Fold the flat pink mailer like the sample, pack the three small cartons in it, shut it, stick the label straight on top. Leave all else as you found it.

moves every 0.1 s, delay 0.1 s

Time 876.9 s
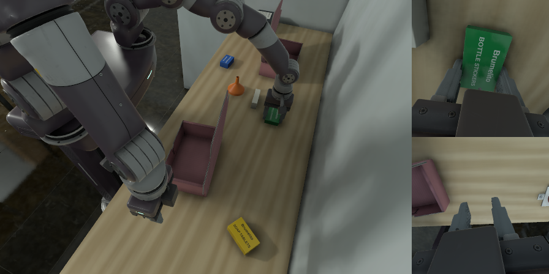C553 R472631296499600500474500403036e443515319 L566680408500600500594500467054e513578418

L499485501
L499471500
L499457500
L497450501
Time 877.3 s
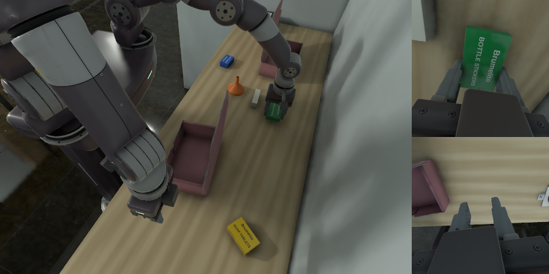C553 R472631296499600500474500403036e443515319 L566669408501600500594499467054e512568418

L490449502500503501500
L480455503500507501500
L467468504500513501500
L454485506500517501500
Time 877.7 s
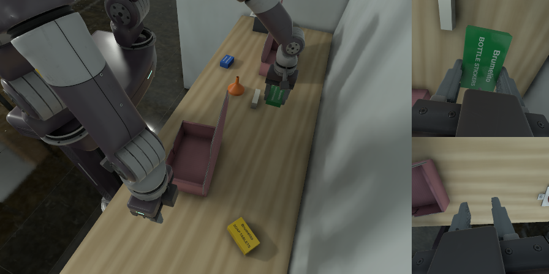C553 R472631296499600500474500403036e443515319 L558651409501600500590499457054e504550419

L448495507500519501500
L446499508500520501500
L446500508500520501500
L446500508501520501500
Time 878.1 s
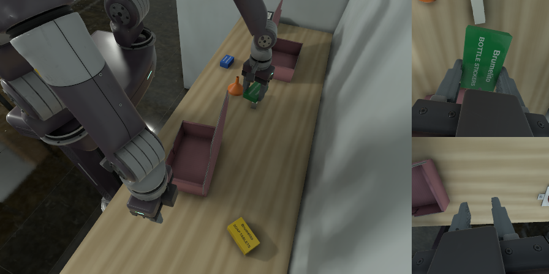C553 R472631296499600500474500403036e443515319 L536650412501600500575499433054e493538421

L446501508501520501500
L446501507500520501500
L445501505500520501500e472487503
L446500501500521501500e472489500
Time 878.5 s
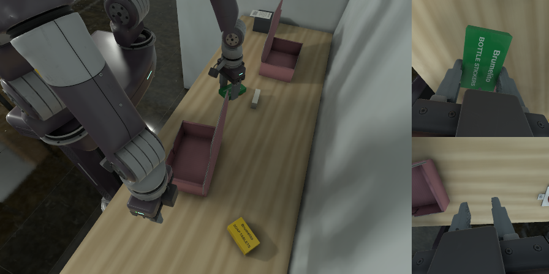C553 R472631296499600500474500403036e443515319 L514651414501600500552500415054e481531422

L449500490500524501500e474491494
Re501501500 L454500478500525501500e481492485
L465501466500524501500e488496476
L476500455500523500500e490499472
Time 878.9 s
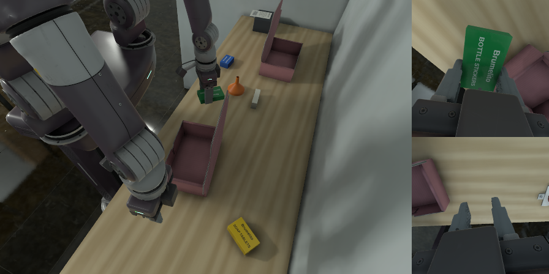C553 R472631296499600500474500403036e443515319 L495651405500600500519500402054e472528416

L483500450500522501500e491502471
L486500448499521501500e492504471
L488500448499520501500
L489502451499518501500
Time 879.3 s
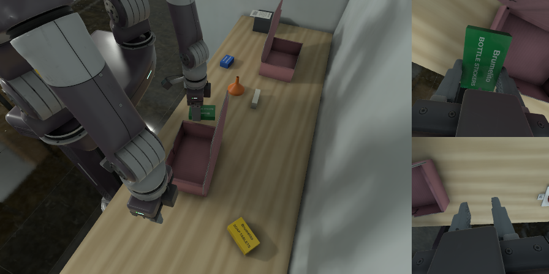C553 R472631296499600500474500403036e443515319 L490651384500600501489501401054e469530403

L491513461499514500500
L494522476499509500500
L497517489
L499506497499502500500
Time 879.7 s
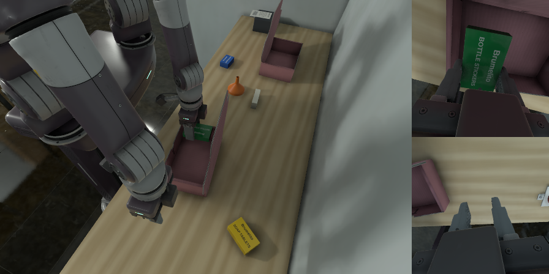C553 R472631295500600500474500403036e443515319 L487658372500600501474501403054e469536394

L499500500499501500500
hold
L499500501499500500500
hold
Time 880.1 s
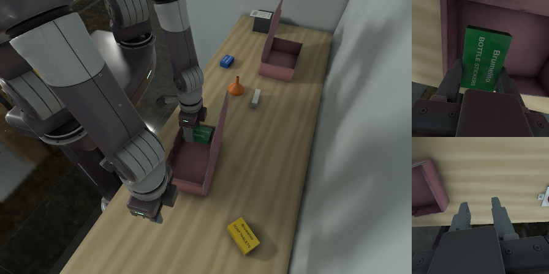C553 R472631296500600500474500403036e443515319 L487658372500600500473500404054e470536394

L500499501
R502500501500501500506 L500501501
R518506500500509500500 L501515504500499500500
R536513498500517500510 L502529506500498500500
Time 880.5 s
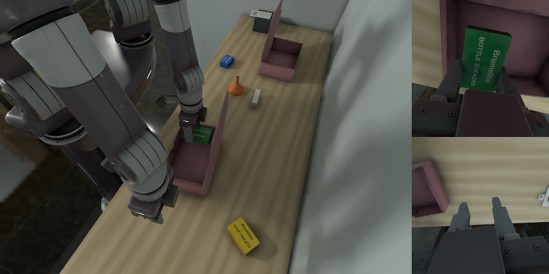C553 R475632296499600501469500405042e446516318 L487661373500600500474500403054e471538393

R547516497500520500500 L502535504500498500500
R549516498500521499506 L501534502
R547516498499521499500 L499528501
R545516498499521499506 L499520501
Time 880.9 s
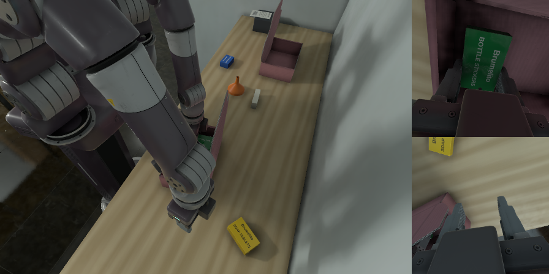C553 R495639294499600500442500419054e460526315 L488675373500600501476500403054e475550388

R546515498500521499500 L499513502
R546516498500520499505 L499507502
R545518498499519498500 L499503501
R541521498499518498500 L500501500500500500510
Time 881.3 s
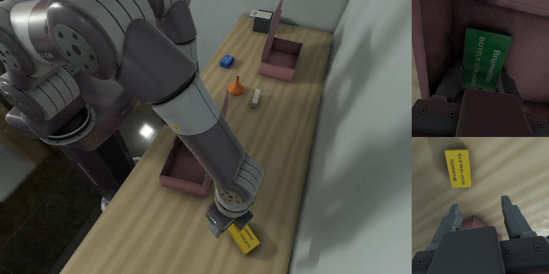C553 R515647293499600500421499439065e473538313 L488679374500600500476500403054e476554387

R531528499500514499500
R521535500500510499500
R511539500 L499497501
R503537501499502498503 L499494501
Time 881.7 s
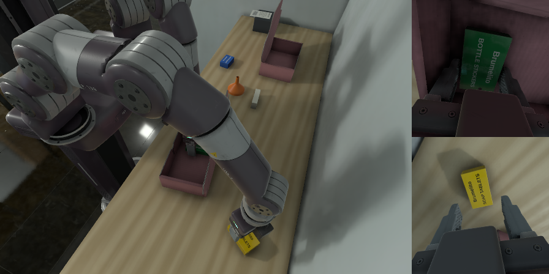C553 R524662292499600501412499452065e481553312 L488679374500600500476500403064e476554387

R500522501 L499485501
R499508501500500499500 L498475501
L499461501
L500451503
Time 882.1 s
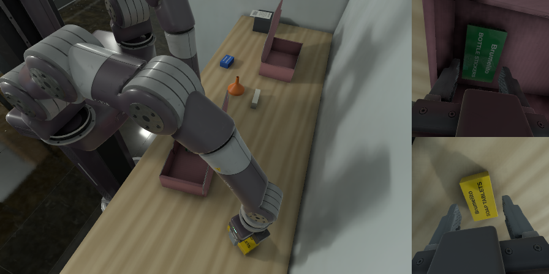C553 R525668292500600500412500453068e483558311 L488669373500600500476500403064e473545390

L503449511
L506455522
L512466536
L516477546
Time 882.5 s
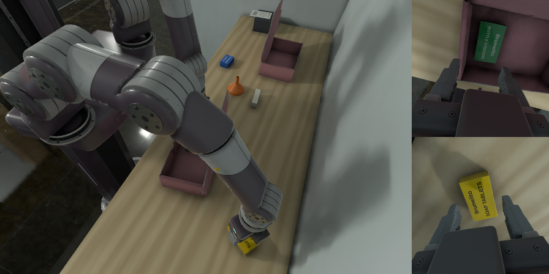C553 R524668292500600501412500453068e483558311 L491650382500600500475500403064e469529403

L518483551
L517484552
L517485552
L517485552
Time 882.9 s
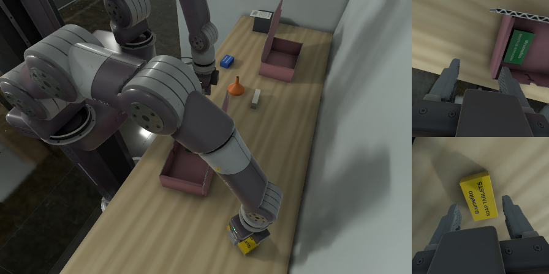C553 R525668292500600500412500453068e483558311 L498643403499600499476499403064e470523417

L518484552
L517484552
L517484551502500499500
L518484552
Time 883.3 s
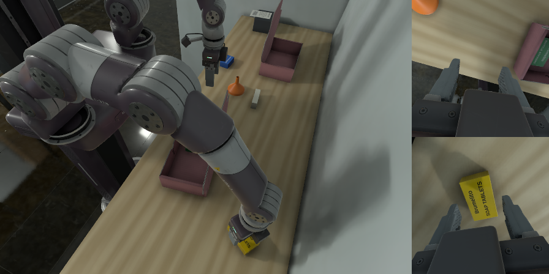C553 R525668292500600500412500453068e483558311 L505636424500600499475499403064e469519429

L518484552
L516486548
L510491531
L503496512
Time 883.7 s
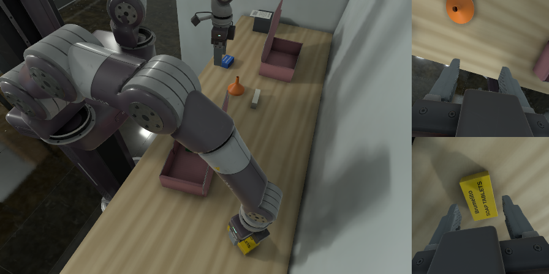C553 R525668292500600500412500453068e483558311 L512631442500600499476499403064e470518436

hold
hold
hold
hold
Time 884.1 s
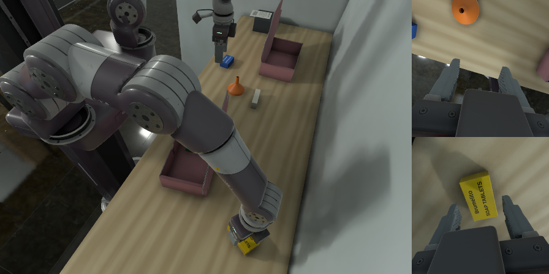C553 R525668292500600500412500453068e483558311 L512631443500600500476500403064e470518436

hold
R499498500
hold
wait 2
R500510501500496500500
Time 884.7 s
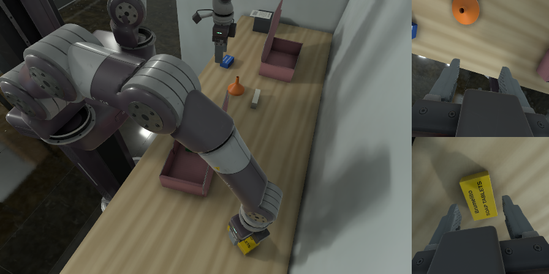C553 R524667292500600500412500453068e483558311 L512631443500600500476500403064e470518436

R501521501500492500500
R500526500500494500500
R500523500500498500497
R499516500
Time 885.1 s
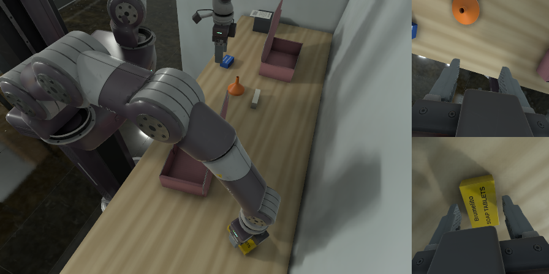C553 R525676292499600501416500446068e485566311 L512631443500600500476500403064e470518436

R499509500499500499497
R499504500
R499500501500500500497
hold
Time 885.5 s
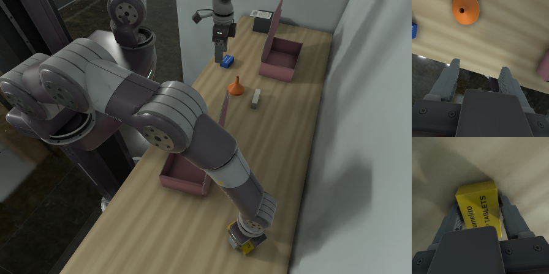C553 R525680292500600500416500446058e485568311 L512631443500600500476500403064e470518436

R499499500500500500497
hold
R499499500500500499497
hold
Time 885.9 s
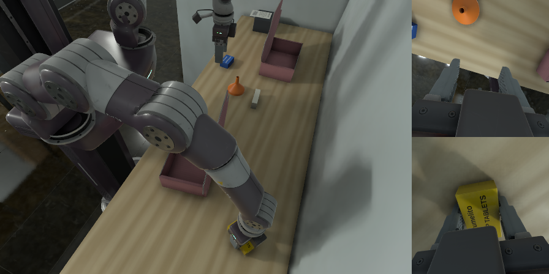C553 R525680292500600500416500446053e485568310 L512631443500600500476500403064e470518436

R499500500500500500497
hold
R499500500500500500497
hold
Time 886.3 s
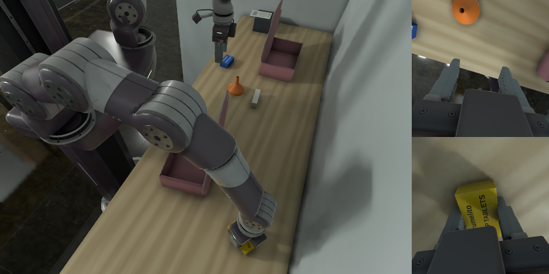C553 R525680292500600500416500446050e485568310 L512631443500600500476500403064e470518436

R499498500
R499486500
R500471500
R500457501
R498449501
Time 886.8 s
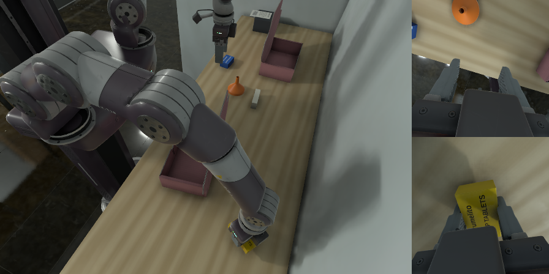C553 R525669292500600500416500446050e483559311 L512631443500600500476500403064e470518436

R491449500500498500500
R481454499500496501500
R466468499500494501500
R454483499501491500500
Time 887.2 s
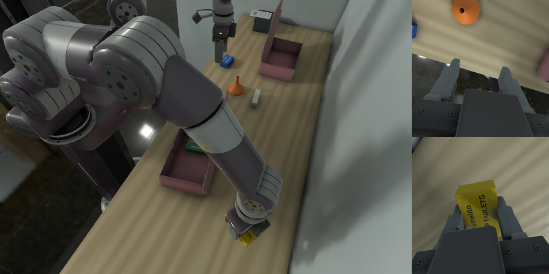C553 R517651292500600500419500441050e475542313 L512631443500600500476500403064e470518436

R448494498501490500500
R447498498500489501500
R446499498500489501500
R447500500500489501500
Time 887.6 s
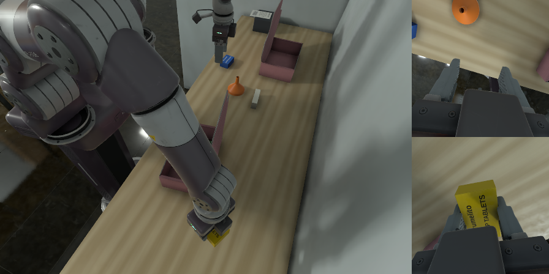C553 R495650291501600500429501430050e464533311 L512631443500600500476500403064e470518436

R448500506500488501500
R452500515500486501500
R467500530499485501500
R484500544499485501500
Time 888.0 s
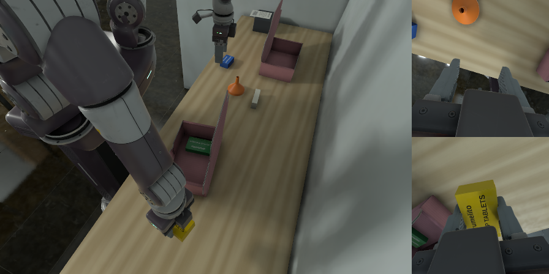C553 R477650298501600500444500417050e456527313 L512631443500600500476500403064e470518436

R499500551500486501500
R509500552501488500500
R513501552501489500500
R513501551501489500500
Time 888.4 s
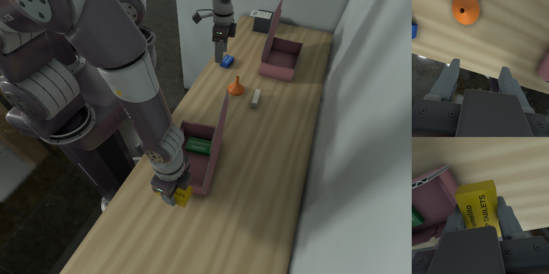C553 R479650319500600499460499408050e460526326 L512631443500600500476500403064e470518436

R512501552501489500500
R512503549501490500500
R509514538501493500500
R506523524501495500500
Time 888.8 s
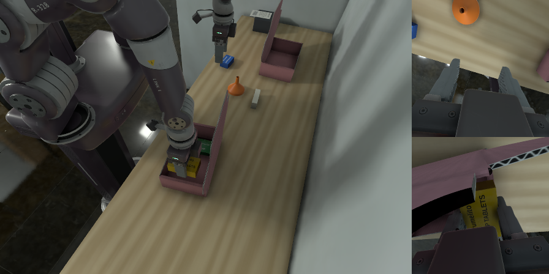C553 R484653338500600499473499404050e465529340 L512631443500600500476500403064e470518436

R503517511
R501506504
hold
L498499500
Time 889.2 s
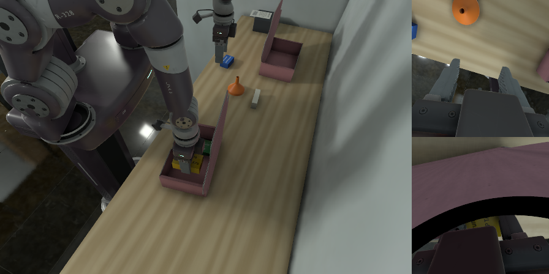C553 R485658341500600500475500403050e468533342 L512631443500600500476500403064e470518436

R499502500 L499500504500500500504
R501515499 L504506521500503500500
R502528498500499500500 L508512540500505500505
R502534499 L511516550501506500500
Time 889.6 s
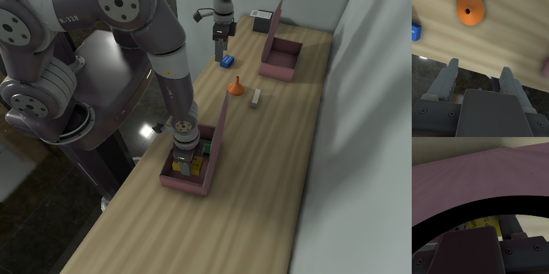C553 R485664341499600500476500403050e472538341 L513634451500600499472499404073e473520441

R501533500 L511516552501507500504
R499528500 L510515553501507500500
R499520499 L509514552501506499504
R498513499 L509515552502506499500
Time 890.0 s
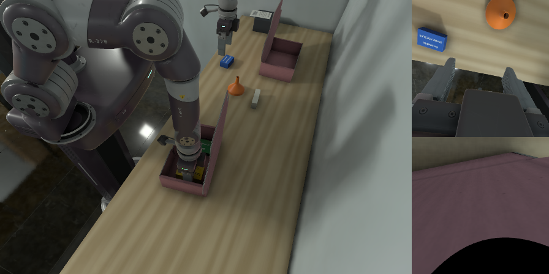C553 R485677341499600500476500403050e478550341 L518641474500600499463499407081e481528454

R499507500 L510515551502506500504
L511516551501507500500
R500501500500500499509 L510520548501506499500
L507528538502505499500
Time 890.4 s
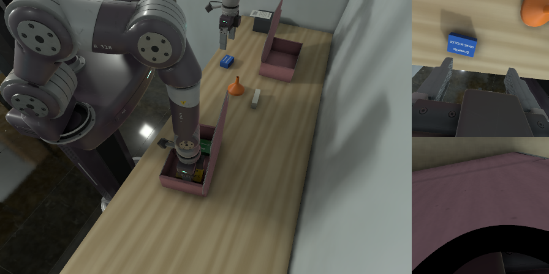C553 R485679341500600500476500403059e478552341 L522649495500600498454498411085e486539467

L505535526
R500497499 L502540513
R499494499 L500540504501501499503
R499485499 L499525500
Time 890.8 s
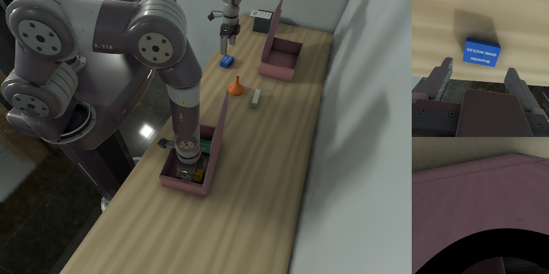C553 R485678341500600500476500403059e478551341 L524665502500600499452499412086e491553474

R499475499 L499508500
R498462499
R497453498
R496450492
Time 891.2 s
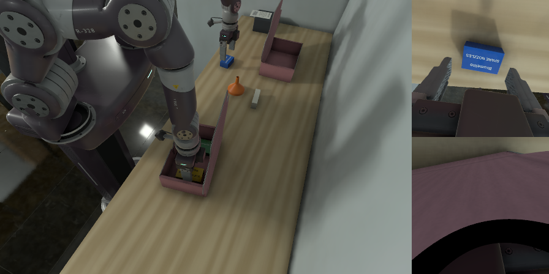C553 R485663341501600500476500403059e471537341 L524668502500600500451500413088e491554475

R495452483
R492461469
R489470458
R487476453
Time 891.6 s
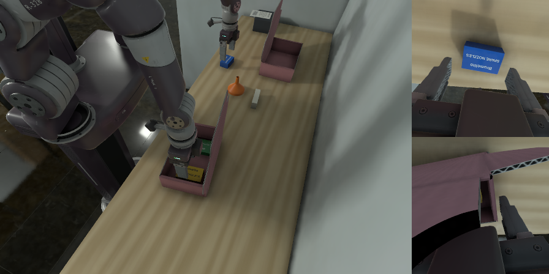C553 R483646329501600500476501403059e459523333 L524668502500600500451500413088e491554475

R487477452
R487477452
R486477452
R486477451
